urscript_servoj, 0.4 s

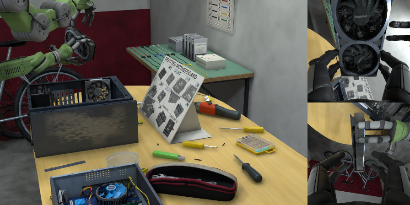R joints -25 42 42 39 144 142 -23, 600 128 425, 5 37 -93, -100 -2 -7, 64, tips 18 -41 147, 18 39 147, -18 40 147, -18 -40 147. L joints -20 -16 11 101 93 24 51, 600 103 311, 100 2 6, -5 -38 92, 89, tips 19 54 148, 18 -51 147, -18 -50 147, -18 54 147. Torso joints 789. Base. Camera -615 -1531 759, 67 66 -34, 69 -72 -2
servoj([-0.4351, 0.7407, 0.7285, 0.6860, 2.5145, 2.4763, -0.4090]) # right
rq_move(126) # right
set_thumb([0.018, -0.041, 0.147]) # right
set_index([0.018, 0.039, 0.147]) # right
set_middle([-0.018, 0.040, 0.147]) # right
set_ring([-0.018, -0.040, 0.147]) # right
servoj([-0.3447, -0.2714, 0.2001, 1.7693, 1.6238, 0.4266, 0.8842]) # left
rq_move(76) # left
set_thumb([0.019, 0.054, 0.148]) # left
set_index([0.018, -0.051, 0.147]) # left
set_middle([-0.018, -0.050, 0.147]) # left
set_ring([-0.018, 0.054, 0.147]) # left
set_torso([0.789])
set_base([0.000, 0.000, 0.0000])

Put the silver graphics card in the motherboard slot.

servoj([-0.4395, 0.7452, 0.7235, 0.6845, 2.5148, 2.4723, -0.4037]) # right
rq_move(125) # right
set_thumb([0.018, -0.040, 0.147]) # right
set_index([0.018, 0.040, 0.147]) # right
servoj([-0.3381, -0.2733, 0.1996, 1.7721, 1.6226, 0.4183, 0.8860]) # left
rq_move(106) # left
set_thumb([0.018, 0.028, 0.146]) # left
set_index([0.018, -0.007, 0.139]) # left
set_middle([-0.018, -0.008, 0.140]) # left
set_ring([-0.018, 0.008, 0.139]) # left
set_base([-0.010, -0.026, 0.0406])
